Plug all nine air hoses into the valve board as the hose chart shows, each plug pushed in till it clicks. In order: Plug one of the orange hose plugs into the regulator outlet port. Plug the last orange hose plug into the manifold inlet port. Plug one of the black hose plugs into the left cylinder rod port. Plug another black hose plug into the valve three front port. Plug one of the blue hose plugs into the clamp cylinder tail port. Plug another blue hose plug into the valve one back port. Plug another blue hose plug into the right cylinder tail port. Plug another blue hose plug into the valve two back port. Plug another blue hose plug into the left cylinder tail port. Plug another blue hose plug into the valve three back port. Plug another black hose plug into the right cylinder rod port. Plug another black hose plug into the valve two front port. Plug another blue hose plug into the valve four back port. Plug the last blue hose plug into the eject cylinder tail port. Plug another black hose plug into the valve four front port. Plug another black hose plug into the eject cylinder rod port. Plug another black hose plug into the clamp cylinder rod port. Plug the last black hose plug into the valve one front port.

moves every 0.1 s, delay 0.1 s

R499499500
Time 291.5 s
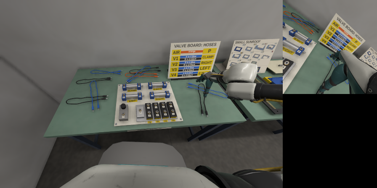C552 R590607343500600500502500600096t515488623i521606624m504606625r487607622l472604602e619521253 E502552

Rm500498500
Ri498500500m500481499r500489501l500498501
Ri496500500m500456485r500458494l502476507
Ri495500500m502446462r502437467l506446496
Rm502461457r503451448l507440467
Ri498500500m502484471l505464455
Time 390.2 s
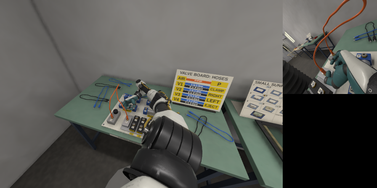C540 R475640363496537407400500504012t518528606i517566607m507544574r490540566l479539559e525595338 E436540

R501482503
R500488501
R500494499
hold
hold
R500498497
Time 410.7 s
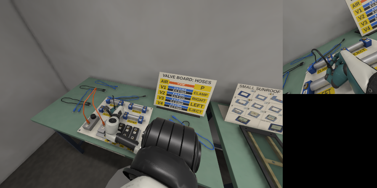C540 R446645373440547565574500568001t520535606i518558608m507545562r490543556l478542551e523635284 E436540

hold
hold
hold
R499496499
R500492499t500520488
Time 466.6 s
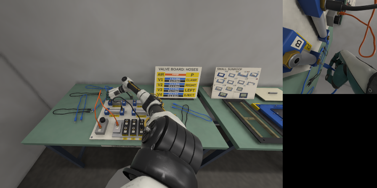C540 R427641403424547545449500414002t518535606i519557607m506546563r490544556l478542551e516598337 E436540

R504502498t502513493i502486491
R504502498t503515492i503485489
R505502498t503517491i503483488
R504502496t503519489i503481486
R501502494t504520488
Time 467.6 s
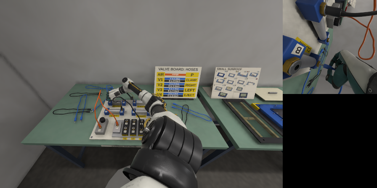C540 R428641401424546546449500414001t516535606i518557607m506546563r490544556l478542551e519599336 E436540

hold
hold
R501499498
R501495498
R500493499
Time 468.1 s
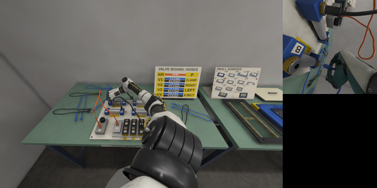C540 R428641401424547545449500414001t518535606i518557607m506546563r490544556l478542551e518598336 E436540

R499492499t502518490i504482487
Rt501514493i503486490m500500499r499500499
R500496497t501509496i502489493l500501499
R501497498t501508497i502491494
hold
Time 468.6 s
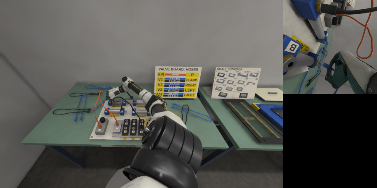C540 R428639401424547545449500414002t519535606i518557607m506546562r489543555l478542550e520598337 E436540

Rm500500501l500500501
hold
hold
R500498499
hold
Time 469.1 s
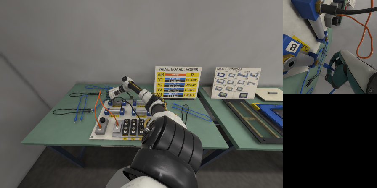C540 R428639401424547545449500414002t519535606i520557607m506546563r489543555l477542551e520598337 E436540

hold
hold
hold
hold
hold
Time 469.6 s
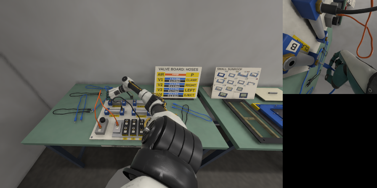C540 R428639401424547545449500414002t519535606i520557607m506546563r489543555l477542551e519598337 E436540

hold
R498498501
R495499504
R496502502
R499504499
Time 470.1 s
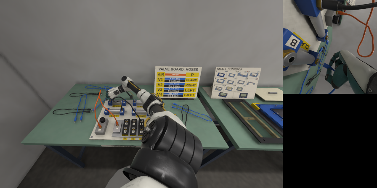C540 R427639403424547545449500414002t519535606i520557607m506546563r489543555l477542551e516598337 E436540

R501504498
R502502498
R504501498t502510495i501489493l501499500
R505501498t502512494i501487492
R506502498t502514493i501485490
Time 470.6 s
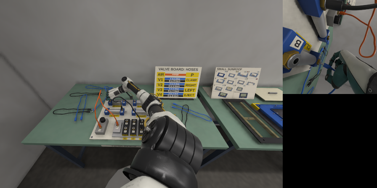C540 R427641403424547545449500414002t518535606i521557607m506546563r489543555l478542551e515598337 E436540

R504499497i500486490
R502497495t501509496i500490493m500500499l500501500
R500497493t501508497i501491494
R499498492l501500500
R499498493m500499501
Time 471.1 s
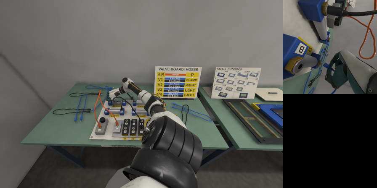C540 R428642401424547545449500414002t519534606i519557607m506546562r489543555l477542550e518599336 E436540

R499499497
R500500501
hold
R500499499
hold
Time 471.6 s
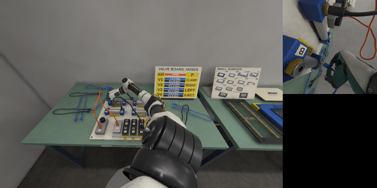C540 R428643401424547545449500414002t519534606i519557607m506545563r489543555l478542550e518599336 E436540

hold
R500492499
R500488499
R501488499
R501492498
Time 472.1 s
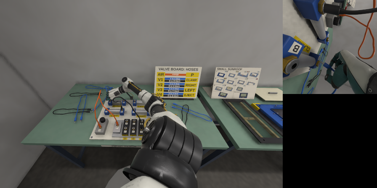C540 R428640401424547545449500414002t519534606i519557607m506545563r489543555l478542550e519598336 E436540

R500495498
hold
hold
hold
R500500503
R498502506
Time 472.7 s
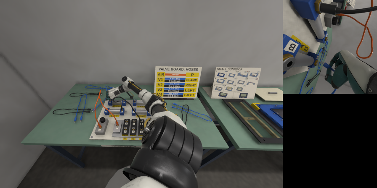C540 R428639401424547545449500414002t519534606i519557607m506545563r489543555l478542550e520598336 E436540

R498503504
R499505500
R501504498
R502503497t500510495i502490494
R504503497t501513494i503488492
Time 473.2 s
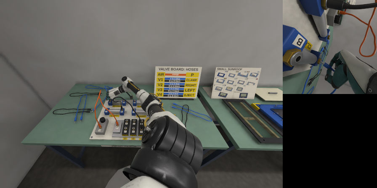C540 R427641403424547545449500414002t518534606i519557607m506545563r489543555l478542550e515598337 E436540

R504503497t502515493i503486491
R505503498t503517491i504484489
R505503497t503519489i504482487
R504502495t503520488i505480485
R502502493
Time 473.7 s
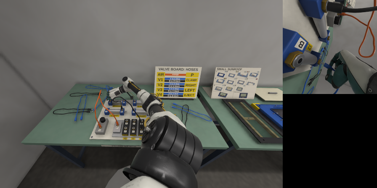C540 R428641403424546545449500414001t518535606i518558607m506545563r489543555l478542550e516598337 E436540

R501502491
R500502491
R500503495
R500504498
R500505499
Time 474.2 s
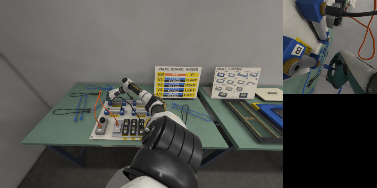C540 R428641401424546546449500414001t516535606i518558608m506545563r489543555l478542550e519599336 E436540

R500504498
hold
hold
hold
R501499498
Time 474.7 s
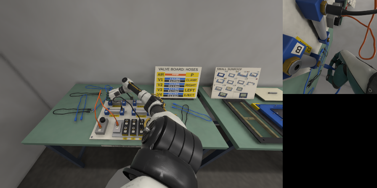C540 R428641401424546545449500414001t516536606i518558608m506545563r489543555l478542550e518599336 E436540

R500495499
R500493499
R500492499t504518490i504482487
R500494498t502514493i503485490m500501499
Rt502509496i503489493m500501498l500501499
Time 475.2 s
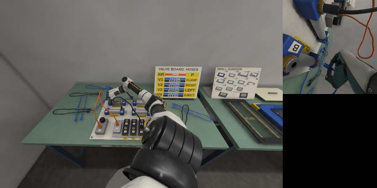C540 R428640401424547545449500414001t518535606i519557607m506545563r489543555l478542550e519598336 E436540

Rt501508497i501490494m500500499
Ri498490493l501500500
Rt502508496m500500501l501499501
hold
hold
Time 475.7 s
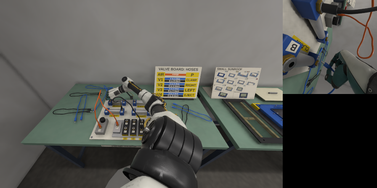C540 R428639401424547545449500414002t519534607i518557607m506545562r489543555l478542550e519598336 E436540

hold
hold
R498497501
R495498504
R496500503
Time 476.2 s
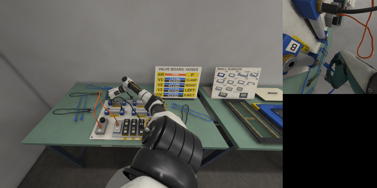C540 R427639401424547545449500414002t519534606i518557607m506545562r489543555l478542550e518598337 E436540

R499503499
R501503498
R502502498
R503500498
R503499497
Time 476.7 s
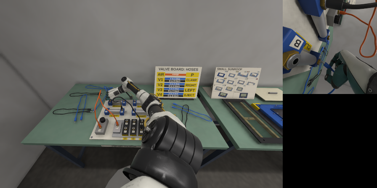C540 R427641402424547545449500414002t519534606i518557607m506546562r489543555l478542550e515598336 E436540

R504499497t500511495i503489493
R505499497
R503498495t500509496i500491493
R501498493i494492494
R500500495t503509496
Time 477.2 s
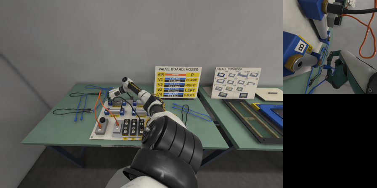C540 R428642402424547545449500414001t517535606i526556607m506546562r489543555l478542550e518598336 E436540

R499500499
hold
hold
hold
R500494499
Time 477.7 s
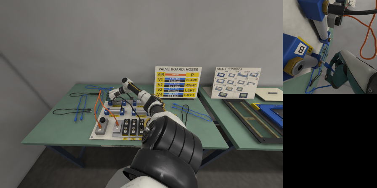C540 R428642401424547545449500414002t519534606i519557607m506546562r489543555l478542550e518599336 E436540

R500490499
R500489499
R501492498
hold
hold
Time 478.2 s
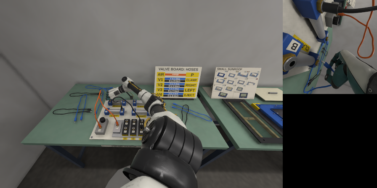C540 R428639401424547545449500414002t519534606i519557607m506546562r489543555l478542550e519598336 E436540

hold
R494500506
R488502511
R490505506t500510495
R496507500t500509496
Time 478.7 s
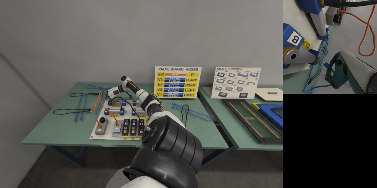C540 R425640404424547545449500414002t519534606i519557607m506546562r489543555l478542550e511597337 E436540

R502506498
R503502498
R504501498
R504501497t501511495
R505500497t501513493i502488492
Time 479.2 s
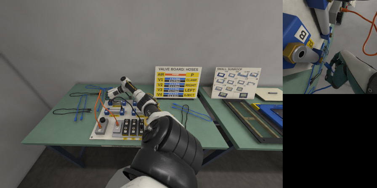C540 R425643405424546545449500414003t518534607i519557607m506546562r489543555l478542550e508597337 E436540

R507500497t502515492i503486491
R508499496t502517491i501483488
R509499495t502519489i499481485
R506499495t504520488i503480485
hold
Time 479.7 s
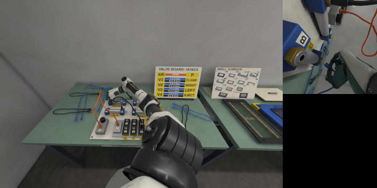C540 R427643404424547545449500414001t517535606i519558608m506546562r489543555l478542550e512598337 E436540

hold
hold
hold
hold
R505499496
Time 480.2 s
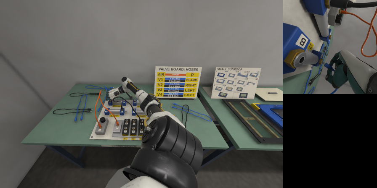C540 R426642404424546545449500414001t517536606i519558608m506546562r489543555l478542550e513598337 E436540

R507499493
R508499492
R507499492
R507500491
R506501492
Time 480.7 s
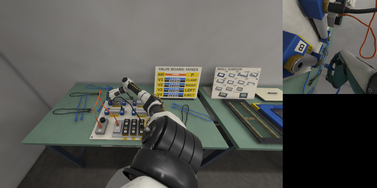C540 R428642402424546545449500414001t517536606i518558608m506546562r489543555l478542550e518599336 E436540

R503501496
R500501499
R499501500
hold
hold
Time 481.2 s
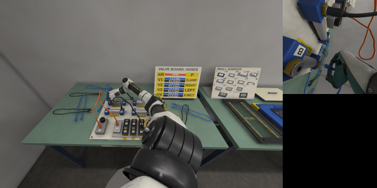C540 R428642401424546545449500414001t517536606i519558608m506546562r489543555l478542550e519599336 E436540

hold
R501498499
R500495499
R500492499
R500492499t503516492i504483487
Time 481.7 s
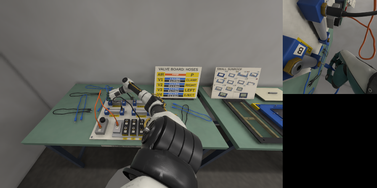C540 R428641401424547545449500414001t518536606i519557608m506546562r489543555l478542550e519598336 E436540

Rt503511495i503487490m500500499l500501499
Rt502507497i502490493
R500497498
Rm500500501l501499501
hold
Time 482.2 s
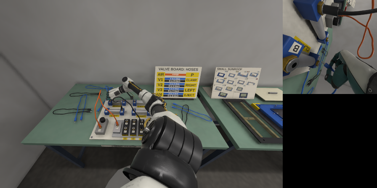C540 R428640401424547545449500414002t519534606i518557607m506546561r489543555l478543550e519598336 E436540

R500498499
R497499503
R495500506
R495501505
R496501503
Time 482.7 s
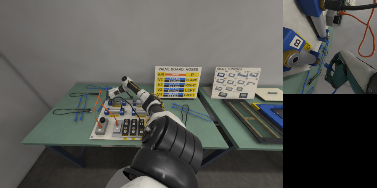C540 R427640403424547545449500414002t519534606i519557607m506546562r489543555l478542550e516598337 E436540

R498500500
hold
hold
hold
R501498498
R501499498
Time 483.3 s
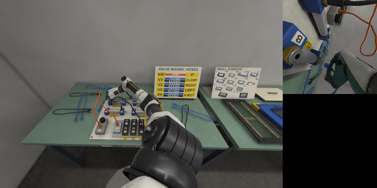C540 R426641404424547545449500414002t519534606i519557607m506546562r489543555l478542550e512598337 E436540

R502500498
R502501497
R502501497
R502502497t500510496i502489493
R502503497t501512494i503488491
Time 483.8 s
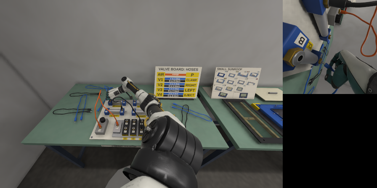C540 R426642404424547545449500414002t519534606i519557607m506546562r489543555l478542550e513598337 E436540

R503502496t501515493i503486489
R503500496t502516492i504483488
R504501495t502518491i504482486
R505501495t503520489i505480484
R505501495
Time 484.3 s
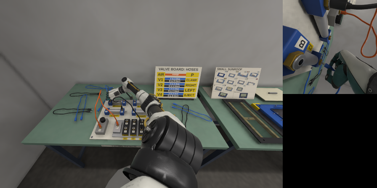C540 R427642403424546545449500414001t518535606i518557607m506546562r489543555l478542550e514598337 E436540

R505501495
R505501494
R505501494
hold
R504501497
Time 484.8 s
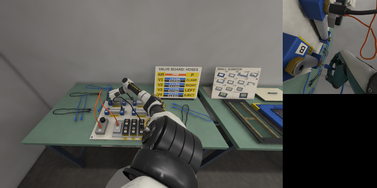C540 R428643401424546545449500414001t517535606i518558608m506546562r489543555l478542550e518599336 E436540

hold
hold
hold
hold
R503504499
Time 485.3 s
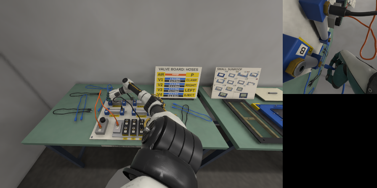C540 R428643401424546545449500414001t517535606i518558608m506546562r489543555l478542550e518599336 E436540

R503507500
R504509499
R504509498
R503510499
R502510499
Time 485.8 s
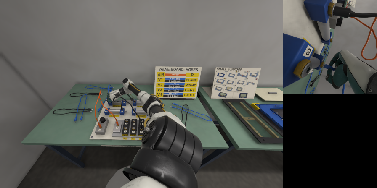C540 R428645402423546545449500414001t516535606i518558608m506546562r489543555l478542550e515599337 E436540

R502510498
hold
R503509498t505520487i505480486
R504510498
R504510499
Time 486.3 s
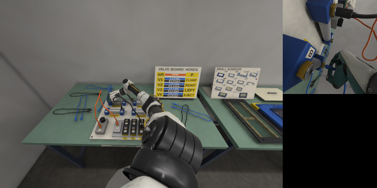C540 R428646402424546545449500414001t515536606i518558608m506546562r489543555l478542550e515599337 E436540

R504508500
R504507500
R503508500
R502508500
R502509500
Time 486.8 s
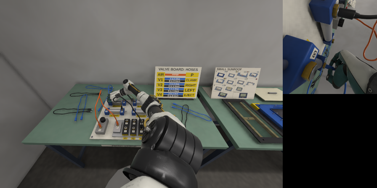C540 R428647402423546545449499414001t515536605i518559608m506546562r489543555l478542550e514600337 E436540

R502509499
R503509499
R503507499
R503504499
hold
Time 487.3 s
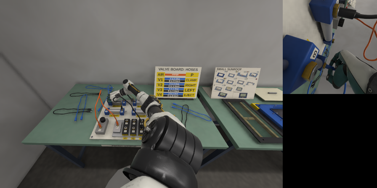C540 R428647402424546545449499414001t515536605i518559609m506546562r489543555l478542550e514600337 E436540

hold
R501501499t504515491i504483489
R500499499t501505497i501494497
R500498499t500499500i500501500
Rt500497500i500503500
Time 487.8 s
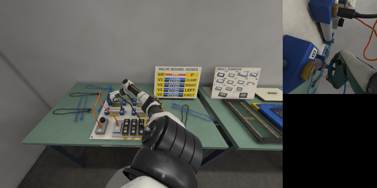C540 R428647402424547545449500414001t515536605i518559609m506546562r489543555l478542550e515600336 E436540

R502498498t500495500i500505500
R503496497t501491502i499507499m500499505r500498504l500499504
R507492495t501495501i499505499m500499506r501496505l500499503
R510489492t502498501i500502500m500500506r500499505l501498505
R509489492t501500500i500499500m500500506r500500503l500500503
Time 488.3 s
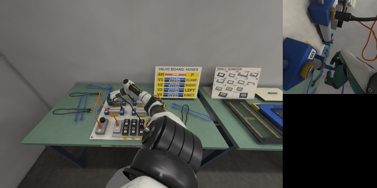C540 R431645400424547545449500414013t516528606i517567608m506544568r490540560l478541554e519599335 E436540

R506491494500500500500m500499505r500500502l500501503
R504493496m500499504r500500502l500500502
R503494497r500500502
Rr500500502
Rr500500502l501500501
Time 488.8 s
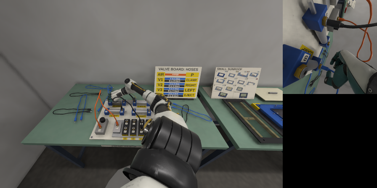C540 R433642399424547545449500414012t517528606i517566608m506543574r490541563l478540558e526597336 E436540

Rr500500502
R500498498
R500496498t500494500i500506500l500499501
R504489498t498485505i498517506
R508480498t498482513i498519516
R508471497494501499500t499483515
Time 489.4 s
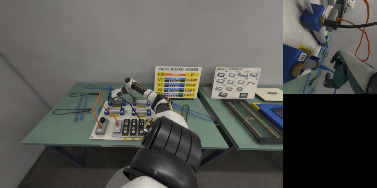C540 R434639398424547545449500414028t516518610i516578613m506544574r490541566l478539559e528596336 E436540

R506466497486502497500i500507507
R503465499479502496500t500495504
R500468501474504495500
R498472502470506493500
R497474501470506492500
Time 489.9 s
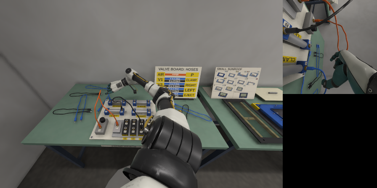C540 R436624398430565530443475422047t515504623i515589624m506544574r490541566l478539559e529588341 E436540

R496474501470507491500
R496475501470508490500
R496477501471509488500
R495477500472510487500
R494478499474510485500
